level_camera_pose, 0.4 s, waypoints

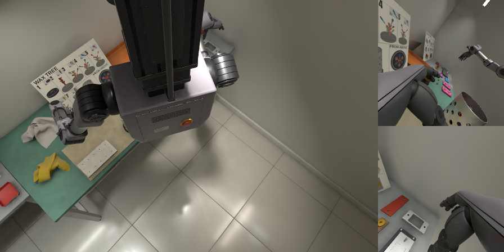R 170 1159 1106, -1 100 6, 62 -4 78, 96, tips 15 -12 123, 26 105 124, 5 106 125, -16 106 122, -40 102 103. L -421 1273 636, 96 24 -17, -18 3 -98, 96, tips 15 21 118, 27 -115 119, 5 -115 120, -17 -115 116, -42 -110 97. Base. Camera 1432, 4 92 39, 100 -4 0
R542790527499600506562496578096t500500500i500500500m500500500r500500500l500500500 L395818409596524483482503402096t500500500i500500500m500500500r500500500l500500500 B500500500

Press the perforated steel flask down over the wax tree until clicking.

L389816410596524483481503402096t500501500l500501500
